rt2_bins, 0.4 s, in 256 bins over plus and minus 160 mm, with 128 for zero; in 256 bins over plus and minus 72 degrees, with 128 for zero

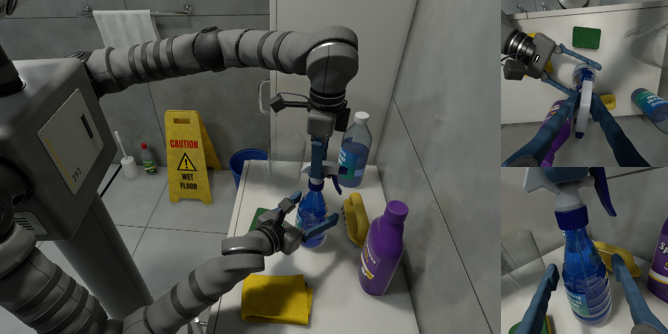R 627 -27 114, 68 68 -26, 71 -70 0, 95. L 624 -30 249, 0 1 -100, 37 93 1, 14. Camera 498 -550 711, -3 76 -65, 100 0 -5

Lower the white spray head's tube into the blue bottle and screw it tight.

0 128 128 128 128 128 128 60 128 128 131 128 128 128 255
